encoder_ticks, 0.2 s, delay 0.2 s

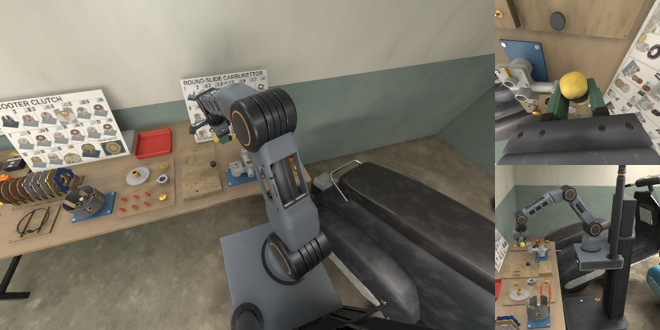R joints -14 31 89 -10 61 -86, 555 93 127, 4 -14 -99, 97 25 1, 33. Torso joints 459. Base. Head -17 54. Camera 11 145 650, 57 -17 -80, -29 -96 0
1892,2397,3057,1939,2737,1069,33,459,0,0,2048,1856,2657

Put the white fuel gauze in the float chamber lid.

1827,2573,2988,1671,2690,1269,0,460,0,0,2048,1856,2657
